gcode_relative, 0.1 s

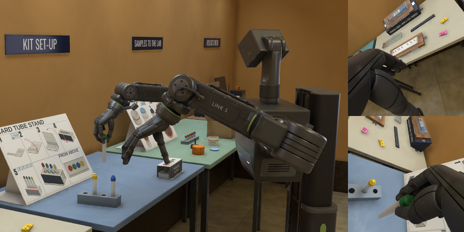R 591 -274 218, 1 0 -100, 86 51 1, 7, tips 12 28 105, 20 47 106, 5 48 105, -8 36 47, -18 35 43. L 460 338 302, -1 0 -100, -99 15 1, 81, tips 12 10 103, 18 -89 104, 3 -90 105, -10 -90 102, -24 -88 86. Base. Camera 513 1496 605, -10 -98 -16, -99 10 2

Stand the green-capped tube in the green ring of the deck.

T1 G91 G1 X-15.8 Y-16.2 Z-0.6 A-0.2 B-0.2 C-2.7 S0.0
T2 G91 G1 X0.1 Y-0.3 Z0.0
